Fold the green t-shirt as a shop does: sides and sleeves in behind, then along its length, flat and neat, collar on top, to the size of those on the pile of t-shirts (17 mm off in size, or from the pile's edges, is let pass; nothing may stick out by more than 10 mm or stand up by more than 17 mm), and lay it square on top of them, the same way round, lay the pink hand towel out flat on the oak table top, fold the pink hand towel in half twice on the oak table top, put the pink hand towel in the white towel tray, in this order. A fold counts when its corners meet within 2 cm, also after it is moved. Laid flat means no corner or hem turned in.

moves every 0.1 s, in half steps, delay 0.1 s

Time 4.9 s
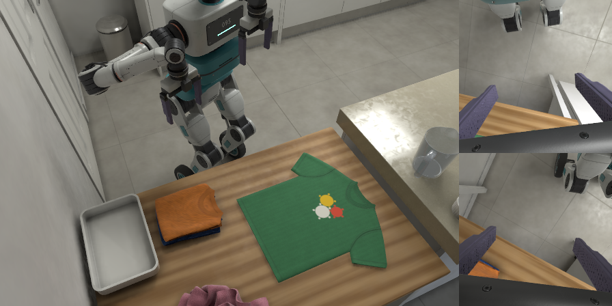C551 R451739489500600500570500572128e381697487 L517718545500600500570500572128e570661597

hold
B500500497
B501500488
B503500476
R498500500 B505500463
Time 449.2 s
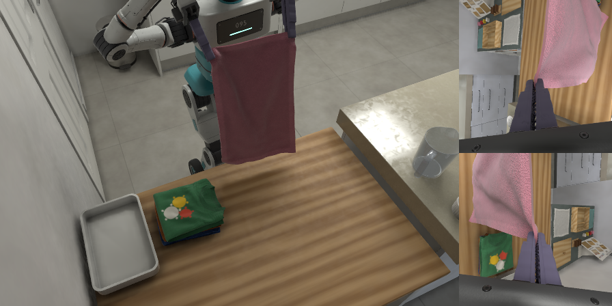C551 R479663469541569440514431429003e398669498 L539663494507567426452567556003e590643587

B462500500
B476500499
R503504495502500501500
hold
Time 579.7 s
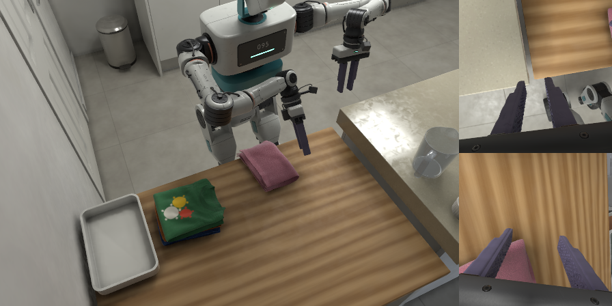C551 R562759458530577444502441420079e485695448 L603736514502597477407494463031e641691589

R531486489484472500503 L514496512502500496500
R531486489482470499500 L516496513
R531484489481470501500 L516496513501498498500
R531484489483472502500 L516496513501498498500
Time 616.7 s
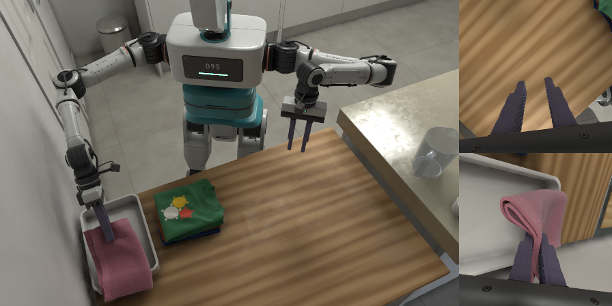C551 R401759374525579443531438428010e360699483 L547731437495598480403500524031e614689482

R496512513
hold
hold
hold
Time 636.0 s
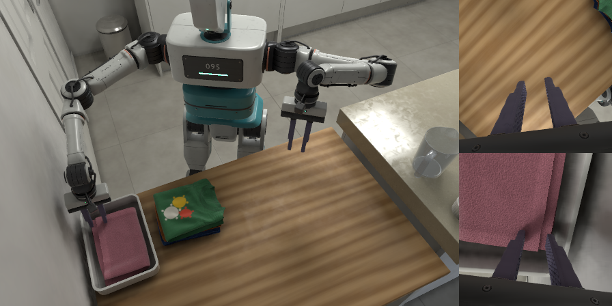C551 R379781398494600497408493461034e368702473 L547731437495598480403500524031e614689482

R502512500
R500508500
R500506500
hold
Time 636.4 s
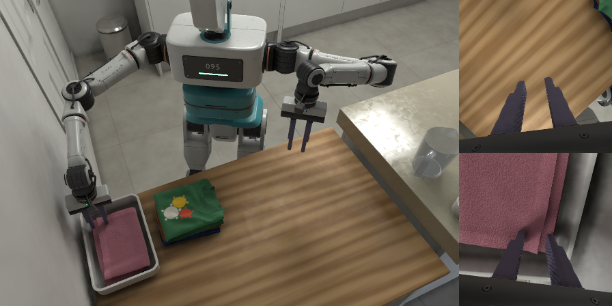C551 R379783398494600497408493461034e369703473 L547731437495598480403500524031e614689482

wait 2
R502502500500500500496
R502502502500500500492
R504502501
R502502502500500500497
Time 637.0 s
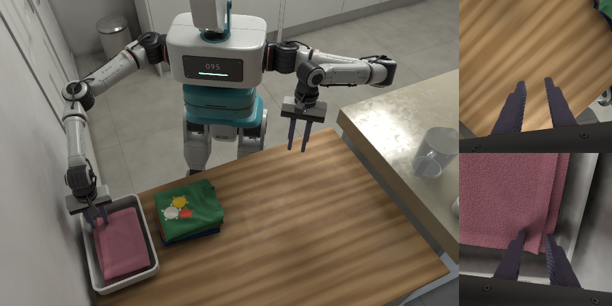C551 R380783399494600497408494461026e369703473 L547731437495598480403500524031e614689482

R504502501
R502502502500500500496
R504502501
R502502502500500500497
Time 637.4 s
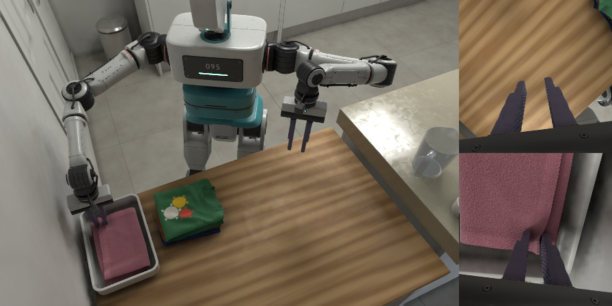C551 R381783399494600497408494461019e368703473 L547731437495598480403500524031e614689482

R504502501
R504502501500500500497
R504502501
R502502502
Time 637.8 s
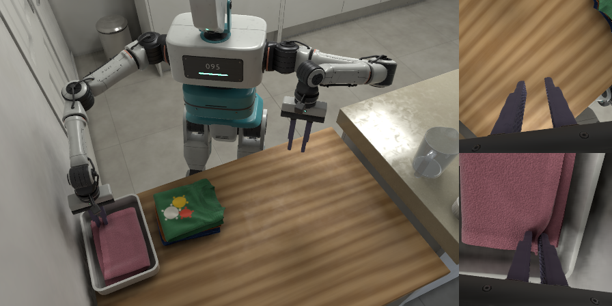C551 R381783399494600497408494461013e368703473 L547731437495598480403500524031e614689482

hold
hold
hold
R502502502500500500494
R504502501500500500494
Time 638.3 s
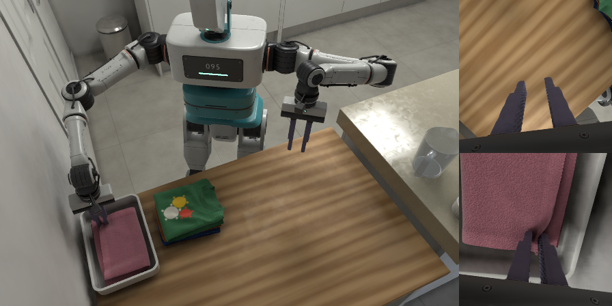C551 R382783399494600497408494461013e368703473 L547731437495598480403500524031e614689482

R506502501500500500494
R506502501
hold
hold
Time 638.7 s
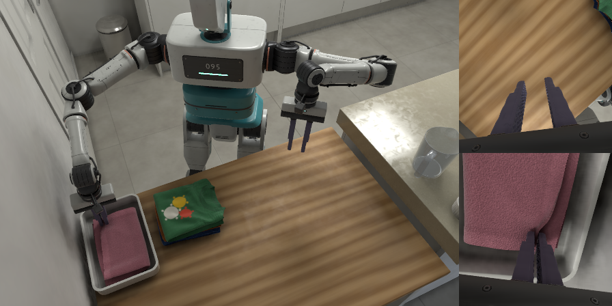C551 R383783400494600497408493461005e368703473 L547731437495598480403500524031e614689482

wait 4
R500500500
R500496500
R500492500
R498492500
R498492498
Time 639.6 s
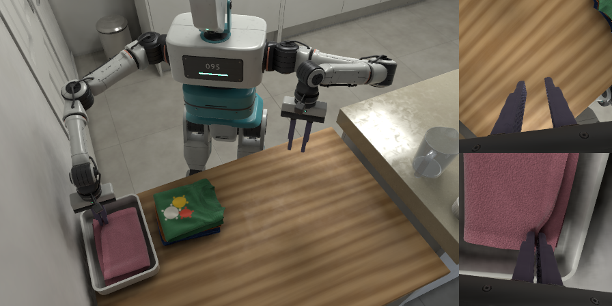C551 R383782400494600497408493461005e368702473 L547731437495598480403500524031e614689482

R495492497
R495494495500500502500
R493496495
R491498495
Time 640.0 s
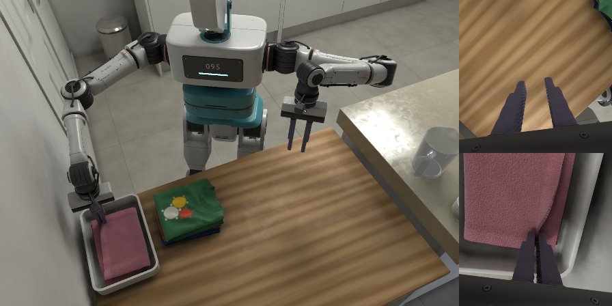C551 R382781399494600497408493461005e368702473 L547731437495598480403500524031e614689482

R491498493
R491498493
R491498495
R493498495
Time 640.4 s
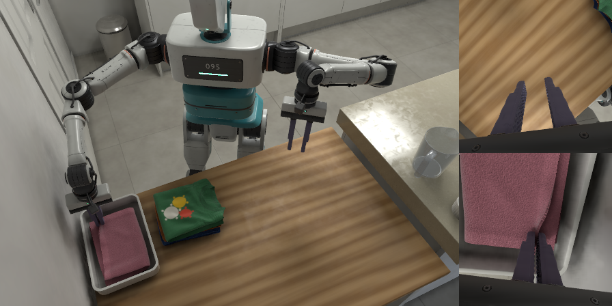C551 R380780398493600497408493461005e369702472 L547731437495598480403500524031e614689482

R495498497498500502500
R497500496
R498500498
hold
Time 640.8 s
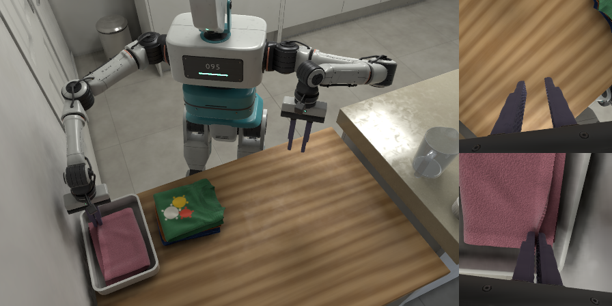C551 R379780397492600497408492461005e369701472 L547731437495598480403500524031e614689482

hold
R500498500
R500496500
R500494498
R500492498500500502500
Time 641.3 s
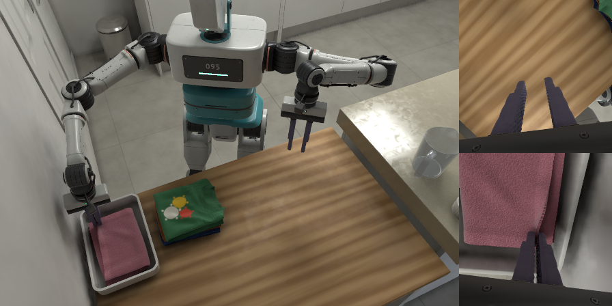C551 R379779397492600497408492461005e369701472 L547731437495598480403500524031e614689482

R500490498498500502500
R499490496498500502500
R499490494499500504500
R499490494499500504500
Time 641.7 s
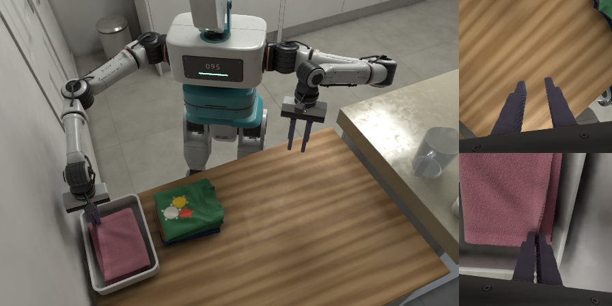C551 R379777396490599496408489461005e369700472 L547731437495598480403500524031e614689482

R497492494499500504500
R495496493497500506495
R495498493497500506500
R497498494
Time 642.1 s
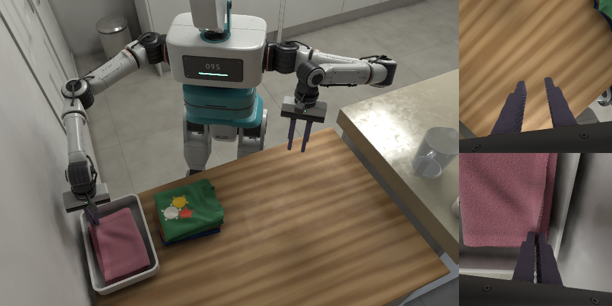C551 R378776395487599494409485461005e370699471 L547731437495598480403500524031e614689482

hold
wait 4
R500502500500500502500
R498504500
R498508500e502496498
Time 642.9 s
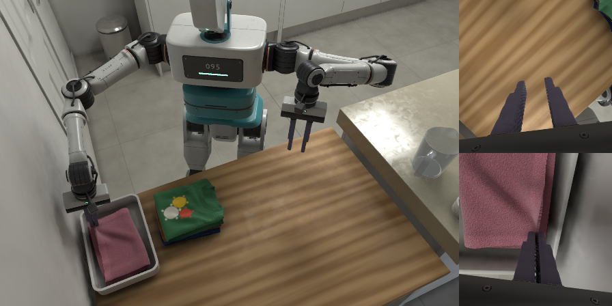C551 R378776394486599494409484462003e370699471 L547731437495598480403500524031e614689482

R498510500498500502500
R500510498
R498512500
R498512500
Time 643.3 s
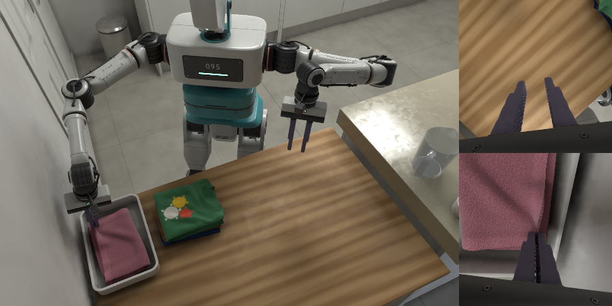C551 R377777394484599493409483462003e370699471 L547731437495598480403500524031e614689482

R498512500
R498512500
R498514500500500502500
R498512500
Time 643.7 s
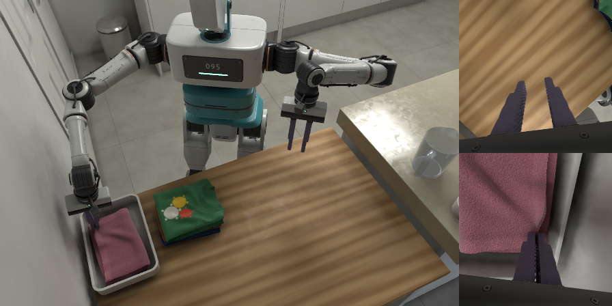C551 R377780394484599493409483462003e370700471 L547731437495598480403500524031e614689482

R500512500
R500510500
R500508500
hold
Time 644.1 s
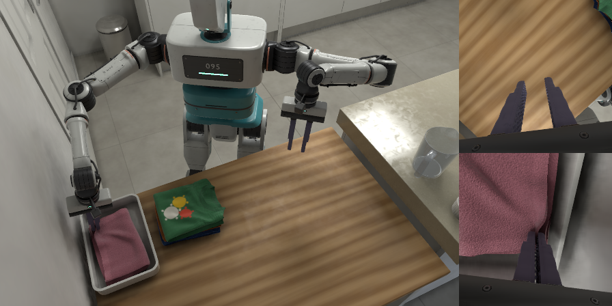C551 R377782394484598493409482462003e371701471 L547731437495598480403500524031e614689482

hold
R502506500
R504506499
R506504501
R506504501
R506504501
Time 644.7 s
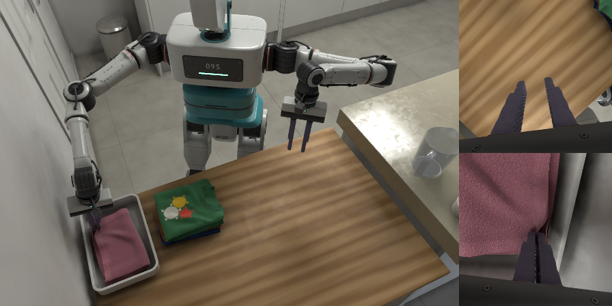C551 R377782395483598493409482462003e371701471 L547731437495598480403500524031e614689482

R508504503498500500500
R508504503
R506502503500500500500
hold
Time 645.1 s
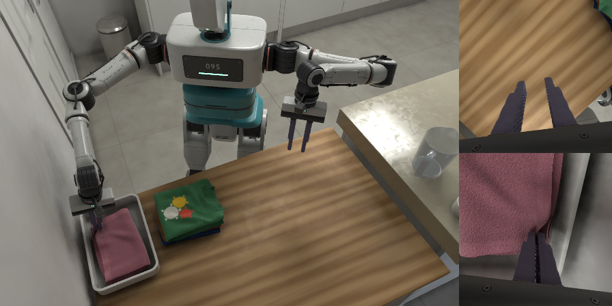C551 R378782395483598492409481462003e370701471 L547731437495598480403500524031e614689482

R504502501500500500510
R500502500500500500509
R495502497500500500515
R494500497
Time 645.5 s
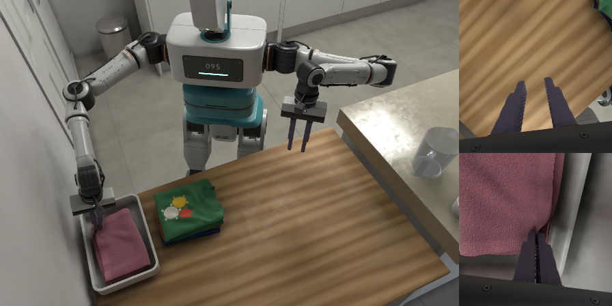C551 R379782395483598493409481462003e370701471 L547731437495598480403500524031e614689482

R494500497500500500513
R494500497
R494500497
hold
